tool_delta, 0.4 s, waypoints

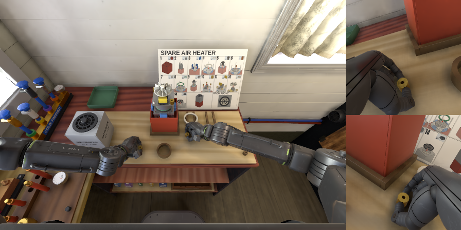R 65 618 349, -45 89 -7, -21 -3 98, 6, tips 16 25 91, 15 51 92, 5 38 53, -8 35 47, -18 35 43. L -141 618 283, 42 90 9, 20 1 -98, 6, tips 15 -26 91, 15 -51 92, 6 -38 53, -9 -36 47, -18 -35 43. Base. Head 0 53. Camera 1431, 0 80 61, 100 0 0

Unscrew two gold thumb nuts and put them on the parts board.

R500500501500500500503t500497500i500502500m500500500r500499501l500500500 L500500500500500500503t500503500i500497500r500500500l500500500 B500500500
